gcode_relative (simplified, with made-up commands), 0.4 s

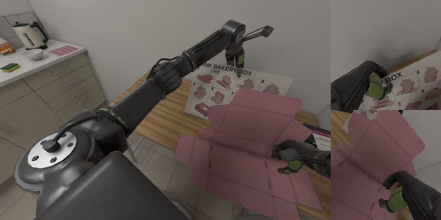R 444 -151 1000, -1 -8 -100, 94 33 -3, 35, tips 15 22 124, 23 72 125, 6 71 125, -10 41 66, -22 39 60. L 733 117 1109, 4 -37 -93, -98 -21 4, 16, tips 16 -31 124, 24 -63 126, 7 -60 125, -10 -43 57, -23 -42 51. Base. Head 39 47. Camera 87 50 1422, 53 43 -73, 63 -77 0

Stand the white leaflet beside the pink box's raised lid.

T1 G91 G1 X0.0 Y-0.3 Z-0.1 A0.0 B0.0 C0.0 S34.2
T2 G91 G1 X0.0 Y0.0 Z0.0 A0.0 B0.0 C0.0 S55.7
T2 M100 (thumb) -1.0 8.4 -0.1
T2 M100 (index) -0.1 -9.7 -0.4
T2 M100 (middle) 0.2 -9.3 0.2
T2 M100 (ring) 0.1 -0.5 6.0
T2 M100 (little) 0.3 1.0 3.5
